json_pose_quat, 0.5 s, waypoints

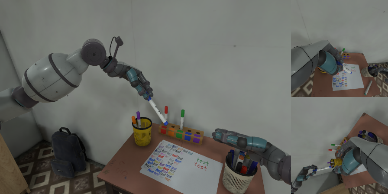R 640 -245 248, -11 99 0, 81 10 -58, 40, tips 22 28 153, 34 88 154, 9 88 154. L 635 49 309, 3 -70 -71, -91 -31 26, 5, tips 21 -44 152, 33 -67 154, 9 -72 154. Base. Camera 182 -328 595, 68 58 -45, 64 -77 -2
{"right": {"position": [0.640, -0.245, 0.248], "rotation": [0.647, -0.607, -0.360, -0.289], "gripper": 0.040, "thumb": [0.022, 0.028, 0.153], "index": [0.034, 0.088, 0.154], "middle": [0.009, 0.088, 0.154]}, "left": {"position": [0.635, 0.049, 0.309], "rotation": [0.310, 0.779, -0.499, 0.219], "gripper": 0.005, "thumb": [0.021, -0.044, 0.152], "index": [0.033, -0.067, 0.154], "middle": [0.009, -0.072, 0.154]}, "base": [0.000, 0.000, 0.000]}

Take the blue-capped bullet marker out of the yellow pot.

{"left": {"position": [0.627, -0.004, 0.278], "rotation": [0.495, 0.715, -0.383, 0.312], "gripper": 0.000, "thumb": [0.022, -0.055, 0.149], "index": [0.032, -0.062, 0.152], "middle": [0.008, -0.066, 0.152]}}
